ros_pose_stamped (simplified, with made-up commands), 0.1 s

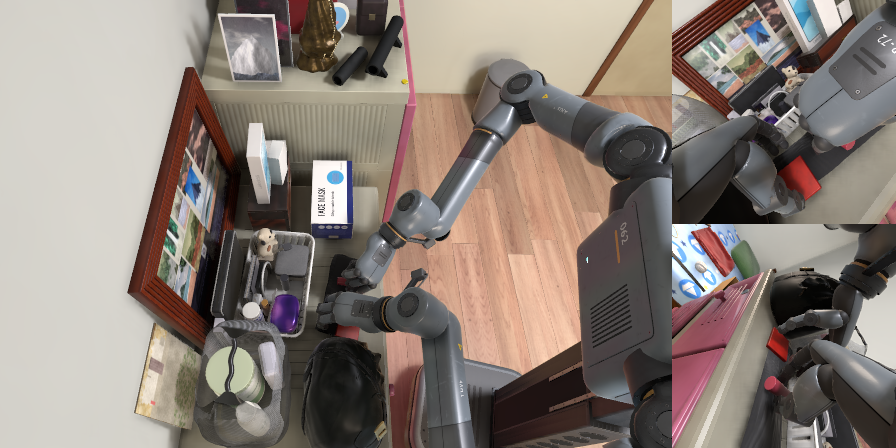R 540 -44 1129, 59 9 -80, 8 98 17, 3, tips 16 33 122, 25 61 124, 6 45 64, -14 43 56. L 528 45 1145, 13 -2 -99, -99 4 -13, 65, tips 17 -7 124, 27 -87 125, 6 -89 125, -16 -86 121. Camera 494 361 2058, 10 -50 -86, -97 -22 2
right_pose: {position: {x: 0.5400, y: -0.0439, z: 1.1295}, orientation: {x: 0.064, y: 0.948, z: 0.068, w: 0.305}}
right_gripper: {position: 0.0030}
right_thumb: {thumb_x: 0.0160, thumb_y: 0.0333, thumb_z: 0.1225}
right_index: {index_x: 0.0248, index_y: 0.0606, index_z: 0.1238}
right_middle: {middle_x: 0.0056, middle_y: 0.0450, middle_z: 0.0636}
right_ring: {ring_x: -0.0135, ring_y: 0.0425, ring_z: 0.0562}
left_pose: {position: {x: 0.5284, y: 0.0450, z: 1.1447}, orientation: {x: -0.693, y: 0.718, z: -0.053, w: 0.038}}
left_gripper: {position: 0.0647}
left_thumb: {thumb_x: 0.0166, thumb_y: -0.0068, thumb_z: 0.1237}
left_index: {index_x: 0.0272, index_y: -0.0872, index_z: 0.1247}
left_middle: {middle_x: 0.0056, middle_y: -0.0888, middle_z: 0.1251}
left_ring: {ring_x: -0.0161, ring_y: -0.0864, ring_z: 0.1213}

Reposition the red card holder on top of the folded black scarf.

right_pose: {position: {x: 0.5395, y: -0.0432, z: 1.1302}, orientation: {x: 0.064, y: 0.948, z: 0.068, w: 0.306}}
right_gripper: {position: 0.0000}
right_thumb: {thumb_x: 0.0175, thumb_y: 0.0333, thumb_z: 0.1220}
right_index: {index_x: 0.0248, index_y: 0.0601, index_z: 0.1233}
right_middle: {middle_x: 0.0056, middle_y: 0.0445, middle_z: 0.0676}
right_ring: {ring_x: -0.0135, ring_y: 0.0415, ring_z: 0.0597}
left_pose: {position: {x: 0.5267, y: 0.0439, z: 1.1753}, orientation: {x: -0.686, y: 0.725, z: -0.049, w: 0.044}}
left_gripper: {position: 0.0622}
left_thumb: {thumb_x: 0.0166, thumb_y: -0.0073, thumb_z: 0.1237}
left_index: {index_x: 0.0272, index_y: -0.0862, index_z: 0.1248}
left_middle: {middle_x: 0.0056, middle_y: -0.0865, middle_z: 0.1250}
left_ring: {ring_x: -0.0161, ring_y: -0.0868, ring_z: 0.1213}
